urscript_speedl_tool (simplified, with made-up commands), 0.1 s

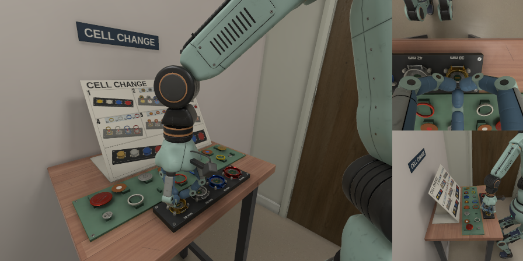R -34 279 343, -1 100 0, -97 -1 -24, 7, tips 0 -11 132, 10 6 132, -9 6 132. Base. Camera 1179, 1 31 95, 100 -3 0

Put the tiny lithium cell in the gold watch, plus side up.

speedl(in_tool([0.003, -0.001, 0.040, 0.00, 0.00, 0.00]), a=5)
rq_move(250)
set_thumb([0.000, 0.000, 0.000])
set_index([0.000, 0.000, 0.000])
set_middle([0.000, 0.000, 0.000])
set_base([0.000, 0.000, 0.00])
